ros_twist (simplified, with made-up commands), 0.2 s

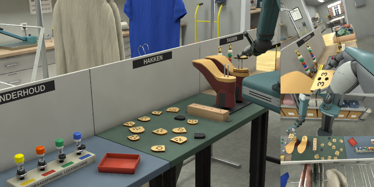R 675 -216 1060, 81 27 -52, 32 -95 1, 36, tips 15 10 124, 15 78 125, 6 44 68. Base. Camera -924 1005 1440, 89 -36 -28, -39 -92 -4

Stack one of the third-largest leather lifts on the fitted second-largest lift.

twist: {linear: {x: 0.006, y: -0.003, z: -0.020}, angular: {x: -0.11, y: 0.08, z: 0.04}}
gripper: {position: 0.022}
thumb: {thumb_x: 0.000, thumb_y: 0.000, thumb_z: 0.000}
index: {index_x: 0.000, index_y: 0.000, index_z: 0.000}
middle: {middle_x: 0.000, middle_y: 0.000, middle_z: 0.000}
cmd_vel: {linear: {x: 0.000, y: 0.000}, angular: {z: 0.00}}
